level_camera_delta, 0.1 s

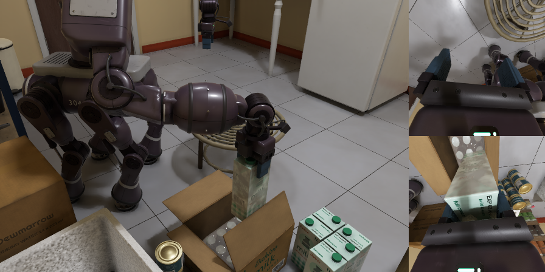R 133 530 679, 1 100 0, 66 -1 -75, 58. L 18 426 1515, 0 100 0, -15 0 -99, 94. Camera 997, 0 54 84, 100 0 0

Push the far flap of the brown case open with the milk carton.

R529496468498499497487 L500500500
